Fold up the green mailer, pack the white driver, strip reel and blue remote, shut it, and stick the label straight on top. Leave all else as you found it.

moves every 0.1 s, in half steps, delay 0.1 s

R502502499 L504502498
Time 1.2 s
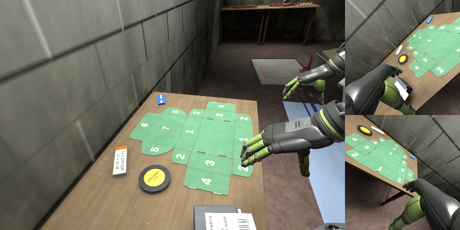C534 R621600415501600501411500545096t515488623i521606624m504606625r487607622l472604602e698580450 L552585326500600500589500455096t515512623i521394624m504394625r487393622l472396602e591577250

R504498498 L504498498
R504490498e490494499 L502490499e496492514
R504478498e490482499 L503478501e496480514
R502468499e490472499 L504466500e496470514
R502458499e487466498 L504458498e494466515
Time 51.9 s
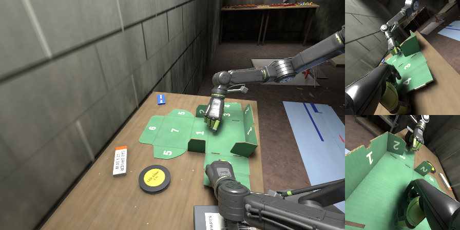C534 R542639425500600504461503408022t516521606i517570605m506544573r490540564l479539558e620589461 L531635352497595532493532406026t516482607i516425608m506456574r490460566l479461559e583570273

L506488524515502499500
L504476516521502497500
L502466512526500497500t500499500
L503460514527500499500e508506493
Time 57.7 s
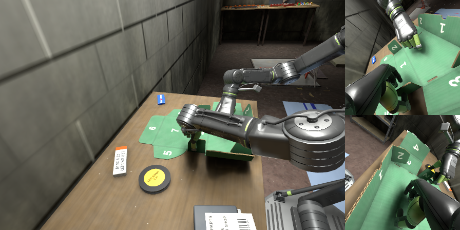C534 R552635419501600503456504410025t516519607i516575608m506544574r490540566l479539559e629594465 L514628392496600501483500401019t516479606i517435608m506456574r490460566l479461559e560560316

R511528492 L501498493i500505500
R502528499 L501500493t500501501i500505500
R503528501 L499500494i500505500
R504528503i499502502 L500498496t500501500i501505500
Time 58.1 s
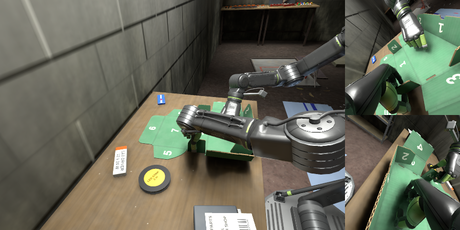C534 R556639416501600503452503412025t516519606i517574606m506544574r490540566l479539559e633597465 L514628390496600501483500401018t516481606i518441608m506456574r490460566l479461559e560560315

L498500496i501505500
Ri499502503 Li501505500
R504528503 L498500496t500496499i500502498
Ri499503504 Lt501487497i502509493m500500498r500499498l500500498
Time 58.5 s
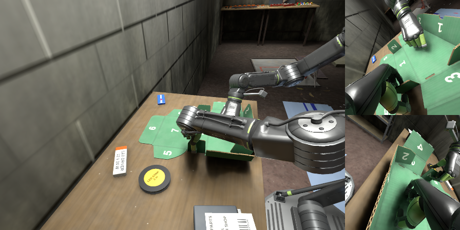C534 R556639416500600503452503412025t516519606i517574606m506544574r490540566l479539559e633597465 L514628389496600501483500401015t516482606i519447608m506456574r490460566l479461559e560560315

L500498496t501496500i500502500m500500501r500499500l500500501
Rt500499501 L504496498498500505500t501496501i500500502m500500501
Ri498504504 L508492498499500510500t501497502r500500501
Ri498505504 L516488496497500515500e500476462
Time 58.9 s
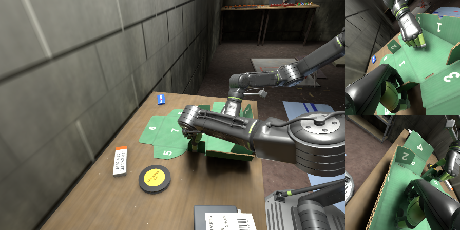C534 R556639416500600503452503412025t517519606i517574606m506544574r490540566l479539559e633597465 L514627389495600501483500401006t517475606i520450607m506457574r490459566l479461559e560560314

Rt499499501 L523488496497500520500t501495500
Ri498506505 L530492497497500524500t500495500
L536498494496500527500t500495500
L537502493495498528500t500495500
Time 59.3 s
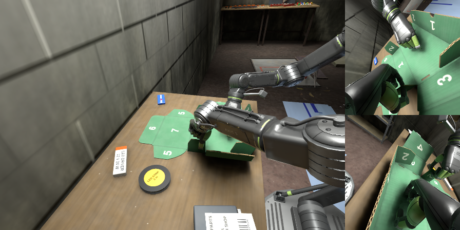C534 R556639416500600503453502412025t516518606i517573606m506544574r490540566l479539559e633597465 L520625387477597498484495401000t518468607i519449608m506456574r490459566l479461560e560555305

Ri498507505 L538506495495498528500t500494499
Ri498508505 L538506498496500527500t500494499
L535508497498498526500t500495500
Ri497509505 L534512495498496526500t500496500
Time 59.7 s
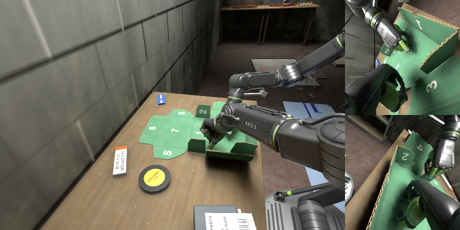C534 R556639416500600502453502412025t516518606i517573606m506544574r490540566l479539559e633597465 L528626386457590496487489402000t518462606i519449608m506456574r490459566l479461560e561550298

L529512495496496527500t500495500
Ri497510506 L524512498497498524500t501491494i502509494m500500499r500500499l500500498
L520510498497498520500t503483487i504517487m500500497r500500497
Ri497511506 L512508498499498514500t504480484i505520484l501500497
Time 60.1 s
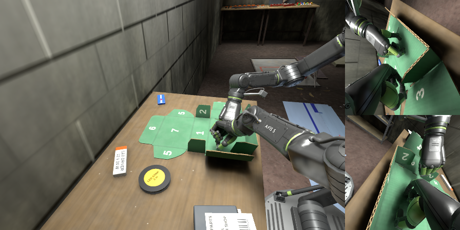C534 R556639416500600502452502412025t516518606i517573607m506544574r490540566l479539559e633597465 L533628385443582493491486401000t517459607i519448608m506456574r490459566l478461560e564558295

L506506499499498510500t502485489i503514489m500500497r500500497l501499497
Ri497512506 Lt502490493i503510493m500500497r500500497
Lt501495495i502506496m500500497r500500497l501500498
Ri497513506 Lt500500498i501501499m500500497r500500497l500500498
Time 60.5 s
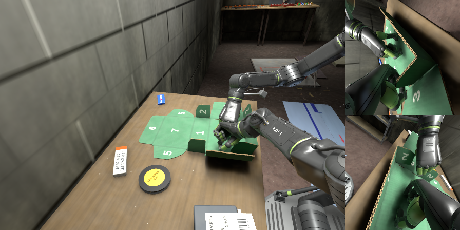C534 R556639416500600502453502412025t516518606i517573607m506544574r490540566l479539559e633597465 L535629385437577492493484401000t518459606i519449607m506456570r490459562l479460556e566562294

Rt500500501 Lt500501499i500499500m500500497r500500497l500500498
Lm500500497l500500498
Ri497514506 Lr500499499l500499499
Lt500495497i500504497m500500501r500499501l500500501
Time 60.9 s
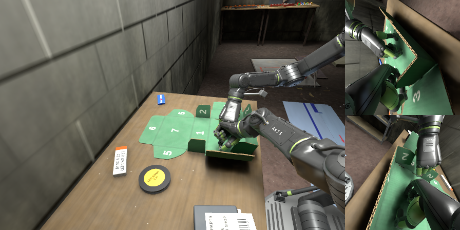C534 R556639416500600502453501412025t516519606i517574607m506544574r490540566l479539559e633597465 L535629385437577492493484401000t518461605i520448607m506456566r490459559l479460553e566561294

Lt502486491i502513491
Lt504478484i505519484m500499500r500499500l501500500
Ri497514506 L497502499t503482487i504516487m500500497r500499497l500499498
Lt502486491i503512492m500500497
Rt500499502 Lt502491494i503508495m500500497l500499498
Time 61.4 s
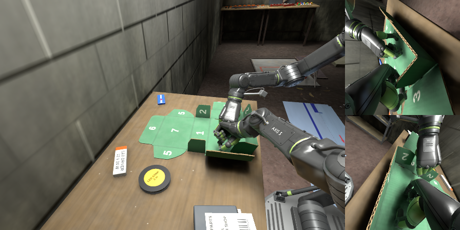C534 R556639416500600501453501412025t516519606i517574607m506544574r490540566l479539559e633597465 L535629385437577492493484401000t517460605i520450606m506456566r490458559l479459553e566562294

Ri497515506 Lt501496497i502504498m500500497r499499498l500499498
Lt501501499i501499500r499499498
Ri497515505 L500508500502500495500t500502500i500498501m500499499
L504520495502502483500i499498501m500499502r500500501l501501501
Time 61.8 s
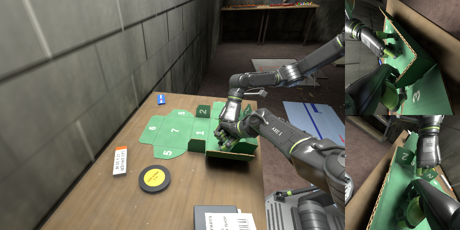C534 R556639416500600501453501412025t516519606i516574607m506544574r490540566l479539559e633597465 L535629385437577492493484401000t517460605i520450606m506456563r490457556l478458551e566562294

L511526494m500500504r500501503l501501502e498494501
Rt500498501i497515505 L513528495499498503500t502490495i502509495m500501505r500501504l501502503
L517528498500498512500t504481488i503517487m500501503
Rt500498502 L521530497500498512500t506477484i506519484m500500499r500499500l501500500
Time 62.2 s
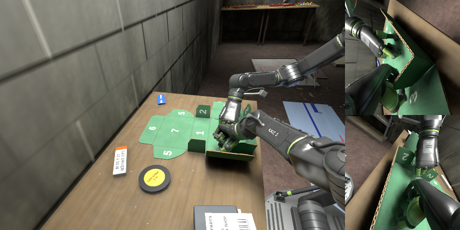C534 R556639416500600502453501412025t516519606i517574607m506544574r490540566l479539559e633597465 L535631384442581492492485401000t515461604i519449606m506456565r490458558l479459553e565560294

L522532495500498512500t505481487i504516487m500500497r500499497l500499498
Rt500498502i497516505 Lt505485491i504513491
Ri496516505 Lt504491495i502508495m500500497l500499498
Lt503496498i501504498m500499497r500499498l500499498
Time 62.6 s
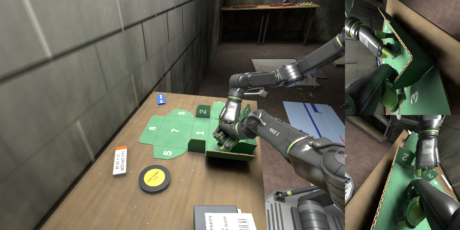C534 R556639416500600502453501412025t516519606i517574607m506544574r490540566l479539559e633597465 L535631385440579492493484402000t515459604i520450606m507456564r490457557l478459552e565561295

Rt499497502 Lt503501500i501499500r500499498
Lt503502501i501498501m500499499
Lt503502501m500500503r500501502l501501502
L516518496t503502501i500497501r500501502
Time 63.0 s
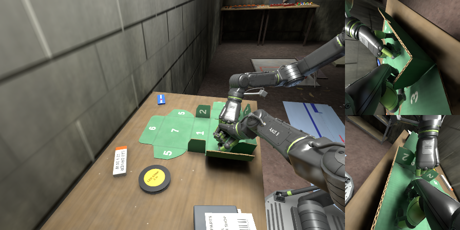C534 R556639416500600502453501412025t516519606i516575607m506544574r490540566l479539559e633597465 L535631385439579492493484402000t514461604i520449607m507455561r490457555l478458550e565561295

L503492501t502509502i498489502m500501506r500501503l501501503
Rt500496502 L488472502503500505500t501517502i497479501m500499507r500502507l501502506
L477460504504502500500t499519501i497478500m500500506r500501505l500501504
L472460504502502487500t500513501i497485499m500500506
